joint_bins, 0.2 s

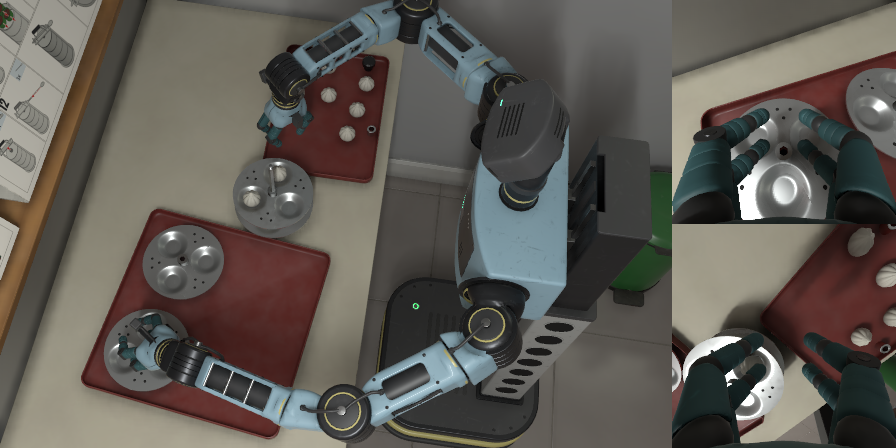R joints 88 51 -85 98 -96 93 3, 512 -240 886, 7 -6 -100, -73 -69 -1, 39, tips 19 -28 131, 19 27 131, -19 28 131, -19 -28 131. L joints 71 39 -80 56 -86 34 -112, 730 247 817, 65 -36 -67, -48 -88 0, 28, tips 19 22 131, 19 -22 131, -19 -23 131, -19 23 131. Torso joints 608. Base. Camera 305 699 2390, 4 -44 -90, -99 -14 3

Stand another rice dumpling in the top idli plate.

119 163 123 159 123 119 171 88 128 128 128 128 128 128 128 128 128 128 128 128 128 128 128 128 128 128 128 64 128 128 128 128 128 128 128 128 128 128 128 128 128 128 128 128
